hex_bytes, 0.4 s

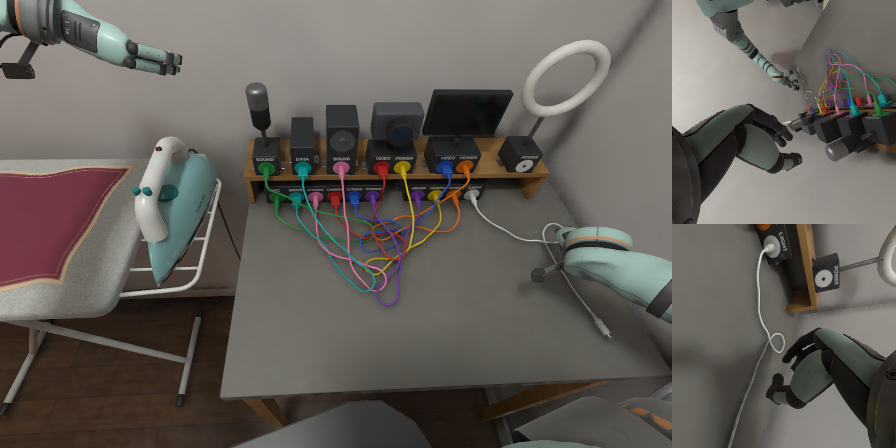R 488 543 345, 49 87 -4, 16 -4 99, 10, tips 14 23 91, 15 56 92, 5 37 62. L -237 226 464, 45 53 72, -85 0 53, 20, tips 13 -23 105, 18 -55 105, 4 -56 105. Base. Head -19 46. Camera 606, 3 79 61, 100 -3 0

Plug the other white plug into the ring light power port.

63E5CA8B7A857B5CCBDF1800800800800800800800800800800800800800800800BF5800800800800800800800800800800800800800800
